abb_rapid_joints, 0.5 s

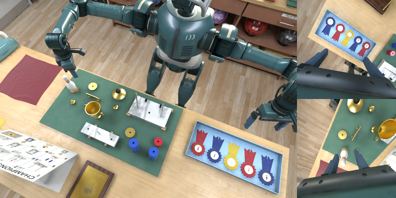R joints 119 72 -106 95 -80 101 -110, 432 -419 224, 0 0 -100, 72 69 0, 48. L joints 116 84 -84 104 -87 111 -140, 382 462 295, 20 7 -98, 34 -94 1, 110. Torso joints 405. Base. Camera 771 136 984, -41 -18 -90, -41 91 1
T_ROB_R: MoveAbsJ [118.9,71.6,-105.7,95.0,-79.8,101.0,-110.5], vmax, fine, tool0;
T_ROB_R: g_MoveTo 47.6;
T_ROB_L: MoveAbsJ [116.3,83.9,-84.4,104.4,-86.9,110.5,-140.0], vmax, fine, tool0;
T_ROB_L: g_MoveTo 110.0;
Set_torso [405.2];
Set_base [0.0,0.0,0.0];

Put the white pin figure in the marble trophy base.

T_ROB_R: MoveAbsJ [115.3,70.5,-105.9,79.4,-83.4,99.3,-112.4], vmax, fine, tool0;
Set_base [0.1,0.0,0.0];
